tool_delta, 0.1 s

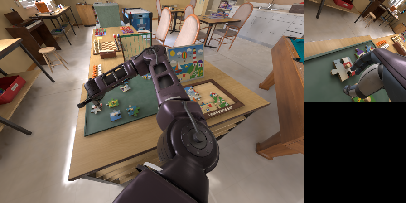R -306 442 366, -1 100 0, -71 -1 70, 32, tips 12 17 105, 19 61 105, 5 62 106, -8 34 55, -18 33 50. Base. Head -60 48. Camera 510, 0 74 67, 100 0 0

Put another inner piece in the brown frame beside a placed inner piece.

R515539505500499490500t500499500m500500500r500500499l500500500 B500500500
